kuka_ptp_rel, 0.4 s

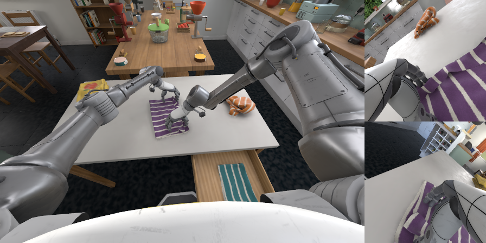R joints 93 38 -130 97 0 17 71, 534 -18 824, 0 0 -100, -17 99 0, 80, tips 11 3 134, 25 99 136, 6 99 135, -12 100 131. L joints 67 20 -57 50 93 -60 -50, 767 21 823, 0 0 -100, -16 99 0, 73, tips 11 -6 134, 25 -95 135, 7 -96 135, -11 -96 132. Torso joints 724. Base. Camera 132 -7 1414, 60 -5 -80, -9 -100 0

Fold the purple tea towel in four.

R: PTP_REL {A1 -0.79, A2 0.38, A3 0.56, A4 0.07, A5 -0.25, A6 -0.47, A7 -0.68}
R: GRIP(80.7)
L: PTP_REL {A1 -0.19, A2 -0.08, A3 0.00, A4 -0.10, A5 -0.07, A6 0.12, A7 -0.16}
L: GRIP(73.2)
